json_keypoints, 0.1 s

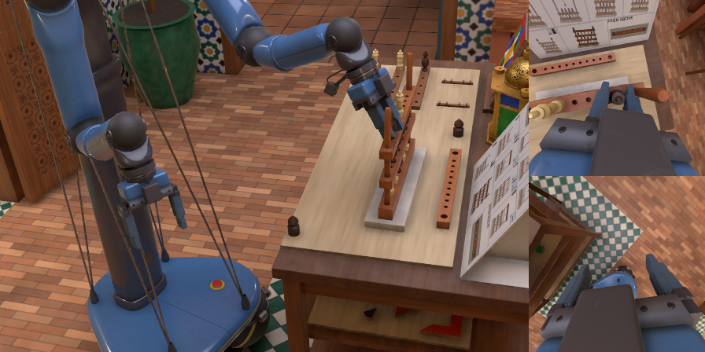R 417 -358 967, 27 -11 -96, -39 -92 0, 94. L 742 50 1080, 52 -4 -85, -8 -100 0, 27. Base. Camera 1334 -1190 1890, -50 66 -55, 83 56 -8
{"right": {"points": [384.2, -344.5, 1082.2, 439.1, -305.7, 967.6, 394.2, -410.5, 967.4]}, "left": {"points": [679.6, 54.8, 1181.8, 740.2, 26.1, 1079.6, 743.9, 73.3, 1079.5]}, "base": [0.0, 0.0, 0.000]}

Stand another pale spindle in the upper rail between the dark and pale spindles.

{"right": {"points": [384.1, -344.4, 1082.3, 439.0, -305.6, 967.7, 394.1, -410.4, 967.5]}, "left": {"points": [671.9, 55.0, 1186.4, 732.3, 21.8, 1084.2, 736.7, 78.0, 1084.1]}, "base": [-0.1, 0.1, 0.000]}
